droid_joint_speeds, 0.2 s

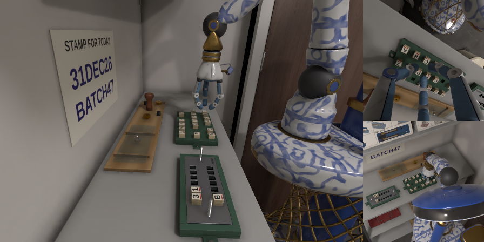R joints -13 6 -25 126 5 48 -105, 391 -60 79, 1 1 -100, -1 100 1, 24, tips 0 -20 147, 17 10 147, -17 10 147. Torso joints 479. Base. Camera 492 611 307, -3 -91 -40, -100 0 5

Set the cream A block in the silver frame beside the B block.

[0.44, 0.18, -0.18, 0.00, 0.16, -0.15, -0.73, 0.83, 0.000, 0.000, 0.000, 0.000, 0.000, 0.000, 0.000, 0.000, 0.000, 0.000, 0.000, 0.000, 0.00]
